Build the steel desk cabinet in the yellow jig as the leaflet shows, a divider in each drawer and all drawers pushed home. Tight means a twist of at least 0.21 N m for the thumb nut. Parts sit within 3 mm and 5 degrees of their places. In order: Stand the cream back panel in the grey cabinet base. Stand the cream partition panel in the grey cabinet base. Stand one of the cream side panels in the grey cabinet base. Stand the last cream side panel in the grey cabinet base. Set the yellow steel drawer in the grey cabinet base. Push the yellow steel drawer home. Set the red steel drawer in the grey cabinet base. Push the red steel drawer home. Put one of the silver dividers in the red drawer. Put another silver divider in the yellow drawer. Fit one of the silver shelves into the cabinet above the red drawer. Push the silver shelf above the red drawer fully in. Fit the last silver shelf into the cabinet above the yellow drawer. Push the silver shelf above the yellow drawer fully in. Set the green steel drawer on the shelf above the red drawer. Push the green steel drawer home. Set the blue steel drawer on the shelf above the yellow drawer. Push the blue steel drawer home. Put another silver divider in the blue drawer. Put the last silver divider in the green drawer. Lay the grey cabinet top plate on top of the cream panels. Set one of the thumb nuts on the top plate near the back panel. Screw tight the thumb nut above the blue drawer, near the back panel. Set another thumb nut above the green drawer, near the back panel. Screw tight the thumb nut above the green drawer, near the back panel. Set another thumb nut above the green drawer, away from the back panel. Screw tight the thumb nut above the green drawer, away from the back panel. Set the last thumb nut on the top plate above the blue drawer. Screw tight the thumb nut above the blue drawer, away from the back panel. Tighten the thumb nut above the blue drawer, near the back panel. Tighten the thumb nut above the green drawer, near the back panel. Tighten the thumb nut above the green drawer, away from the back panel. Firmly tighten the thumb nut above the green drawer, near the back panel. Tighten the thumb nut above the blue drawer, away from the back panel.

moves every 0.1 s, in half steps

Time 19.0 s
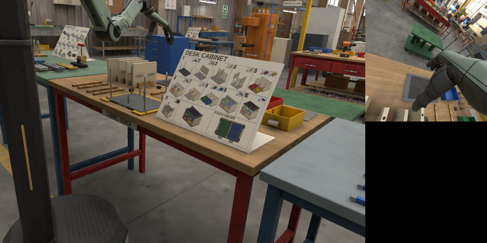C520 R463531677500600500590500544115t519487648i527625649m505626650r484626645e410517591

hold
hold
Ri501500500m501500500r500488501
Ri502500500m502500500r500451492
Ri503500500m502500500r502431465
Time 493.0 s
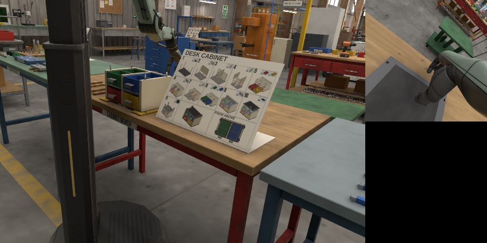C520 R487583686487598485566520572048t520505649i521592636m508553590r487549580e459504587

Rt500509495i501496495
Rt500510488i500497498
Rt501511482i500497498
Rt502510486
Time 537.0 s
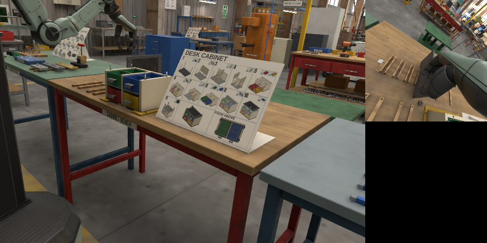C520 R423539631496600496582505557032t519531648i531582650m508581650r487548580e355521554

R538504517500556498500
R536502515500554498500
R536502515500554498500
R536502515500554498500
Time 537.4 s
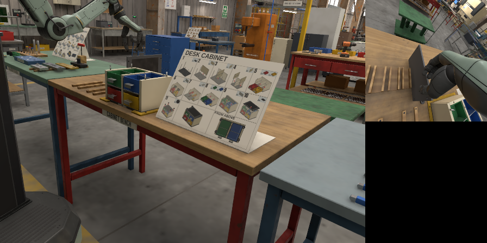C520 R431539635495600498598505518032t519530648i531582650m508581650r487548580e358516563

R535502513499554496500
R535502513499554496500
R533502514501554496500
R533502514501552496500
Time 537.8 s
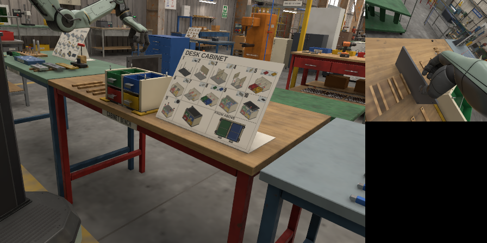C520 R438540637496600499598504481032t519530648i531582650m508581650r487548580e363507573

R533502514499550496500
R529500513499546496500
R524500510499542496500
R520500508499534496500
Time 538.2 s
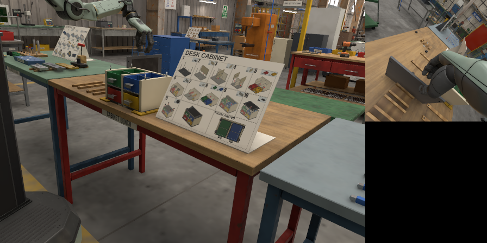C520 R445541640498600500584501446032t519530648i531582650m508581650r487548580e370493584

R511498504500518498500
hold
hold
hold
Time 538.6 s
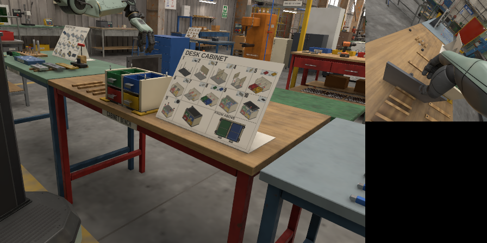C520 R447541641500600500577500436032t519530648i531582650m508581650r487548580e372489587

R500500500
hold
hold
hold
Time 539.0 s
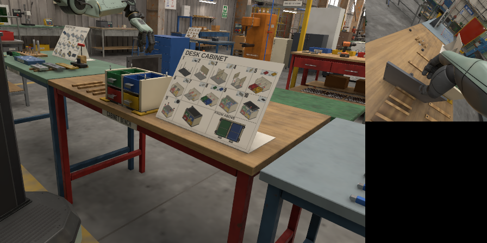C520 R447541641500600500577500436032t519530648i531582650m508581650r487548580e372489587

R500522500
R500544500
R500550498
R500540500
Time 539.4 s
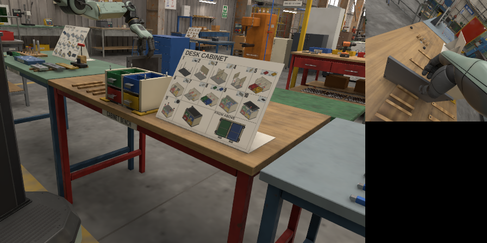C520 R447550641499600500577500436032t519530648i531582650m508581650r487548580e372489587

R500522500
hold
hold
Rt500501500i500499500m500499500
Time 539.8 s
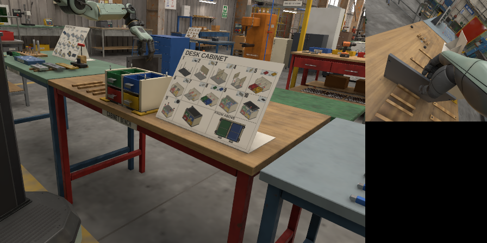C520 R447551641500600500577500436032t519531648i531582650m508581650r487548580e372489587

Rt500504500i500496500m500496500
Rm500496500
Rt500504500i500496500m500496500
Rt500503500i500496500m500496500
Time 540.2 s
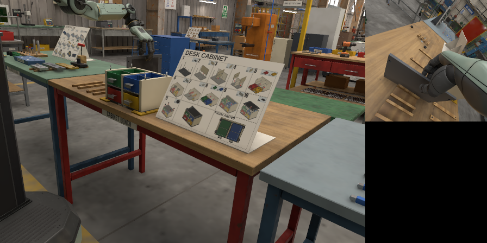C520 R447551641500600500577500436023t519535648i531577650m508577650r487548580e372489587

Rt500503500i500496500m500496500
Rt500503500i500496500m500495500
Rt500503500i500496500m500495500
Rt500503500i500496500m500495500
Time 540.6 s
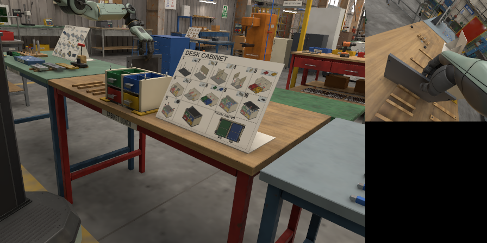C520 R447551641500600500577500436014t520539648i531572650m508571650r487548580e372489587

Rt500503500i500495500m500495500
Rt500504500i500495500m500501500
Ri500495500m500502500
Rt500501500i500495500
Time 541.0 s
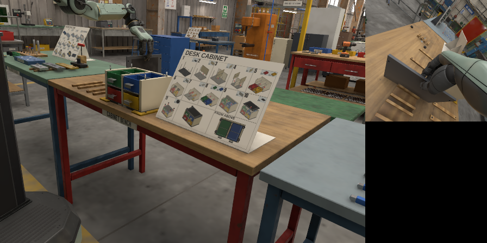C520 R447551641500600500577500436008t520541649i531567650m508570650r487548580e372489587

Rt500505499i499497499m500496499r500500499
Rt501513496i498495497m500492497r500500496
Rt502519493i498492496m499490496
Rm499493497r500500496
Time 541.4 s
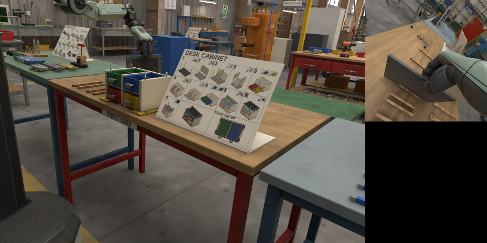C520 R447551641500600500577500436004t520544648i531567650m508567649r487548576e372489587

Rt502517494i498490497m499492497r500500497
Rr500500497
Rr500500497
Rr500501497
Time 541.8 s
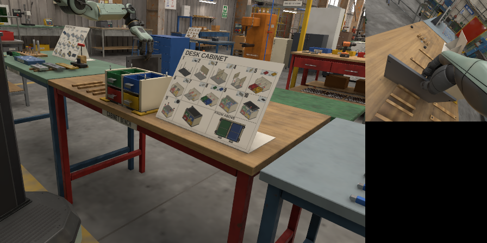C520 R447551641500600500577500436004t520543648i530566650m508566649r487549572e372489587

hold
R500492498r500501497
R500482498
R500476500
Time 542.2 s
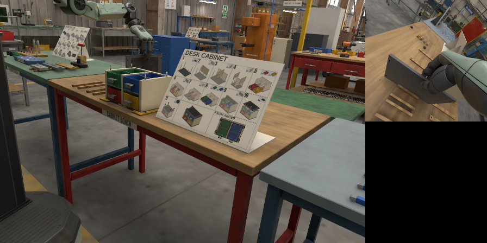C520 R447549641500600500577500436004t520543648i530566650m508566649r487550569e372489586

R500476500r500502499
R500480500
hold
hold
hold
